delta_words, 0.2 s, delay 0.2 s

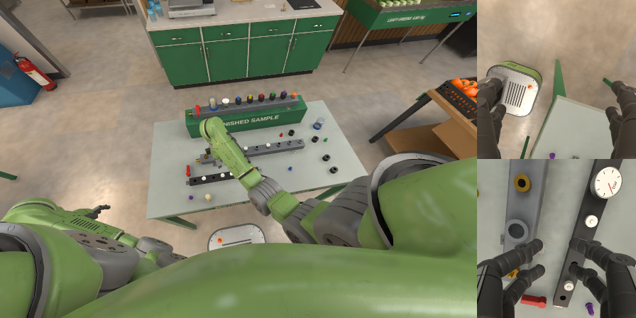R -92 718 377, 1 100 1, 42 0 -91, 31, tips 18 -23 146, 18 23 147, -18 23 146, -18 -23 147. L -520 674 60, 0 100 0, -50 0 87, 126, tips 18 74 147, 18 -74 147, -18 -74 147, -18 74 147. Base. Head -10 62. Camera 1642, 0 88 47, 100 0 0

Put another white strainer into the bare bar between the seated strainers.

R left 77 down 2 near 55 tipaway 0 open 1t500501500i500500500m500500500r500500500 L right 0 B500500500 E500500
